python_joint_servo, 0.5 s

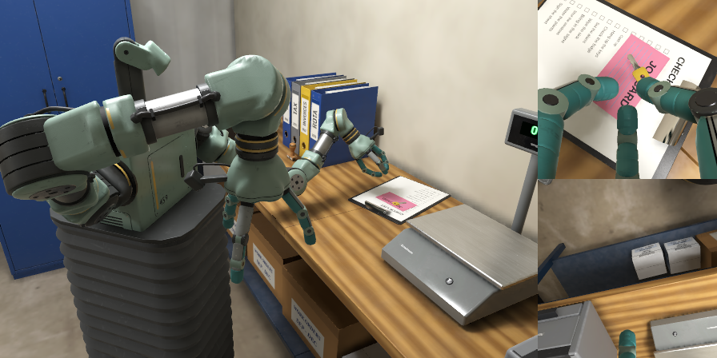R joints 141 44 -118 90 -100 124 86, 459 -300 364, 0 0 -100, 0 100 0, 142, tips 0 -82 147, 71 41 147, -71 41 147. L joints 47 25 47 84 151 129 -152, 569 598 118, 72 0 -69, 34 -87 36, 18, tips 0 17 147, 15 -8 146, -15 -9 147. Torso joints 406. Camera 667 -812 737, -31 85 -43, 94 34 -1
right.servo_j([2.452, 0.774, -2.066, 1.566, -1.737, 2.173, 1.500])
right.gripper.move(0.142)
right.move_thumb(0.000, -0.082, 0.147)
right.move_index(0.071, 0.041, 0.147)
right.move_middle(-0.071, 0.041, 0.147)
left.servo_j([0.820, 0.439, 0.817, 1.463, 2.633, 2.243, -2.656])
left.gripper.move(0.018)
left.move_thumb(0.000, 0.017, 0.147)
left.move_index(0.015, -0.008, 0.146)
left.move_middle(-0.015, -0.009, 0.147)
torso.move(0.406)

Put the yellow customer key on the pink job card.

finish()
